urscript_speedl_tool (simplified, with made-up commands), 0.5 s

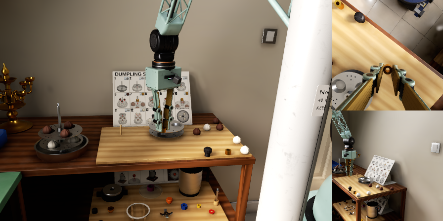R -1 420 1048, 1 100 0, -79 1 -62, 24. Camera 546, 1 32 95, 100 -3 0

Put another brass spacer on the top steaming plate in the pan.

speedl(in_tool([-0.132, 0.181, -0.078, 0.00, 0.00, -0.29]), a=5)
rq_move(234)
